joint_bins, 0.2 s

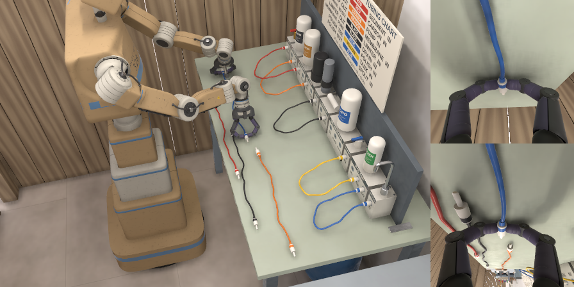R joints 44 -5 -37 46 7 -97 22, 481 -219 -1, 0 -41 -91, 100 0 0, 9, tips 0 -13 128, 0 12 128. L joints 43 -3 -37 49 5 -99 23, 477 223 -1, 0 41 -91, -100 1 1, 9, tips 0 13 128, 0 -12 129. Torso joints 600. Base. Camera 184 -1491 1428, 9 66 -74, 98 -20 -7

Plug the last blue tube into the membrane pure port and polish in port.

121 137 123 161 129 113 126 0 128 126 130 128 131 131 121 137 124 160 128 115 127 0 128 128 128 128 128 128 128 128 128 128
